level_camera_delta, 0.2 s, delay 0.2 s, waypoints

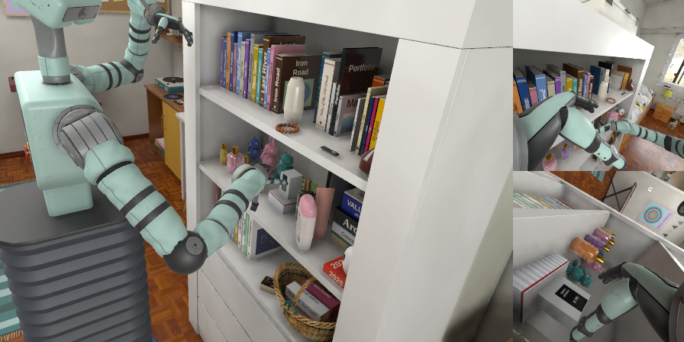R 95 535 1058, 80 31 51, -53 -1 85, 81, tips 13 -11 103, 17 89 104, 3 90 105. L -240 160 1162, 12 60 -79, -99 4 -11, 81, tips 13 10 103, 18 -89 104, 3 -89 105. Camera 658, 3 44 90, 100 -6 0

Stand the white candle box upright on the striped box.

R422483451491499514500t500500499i500500500m500500500 L500500499500500500500
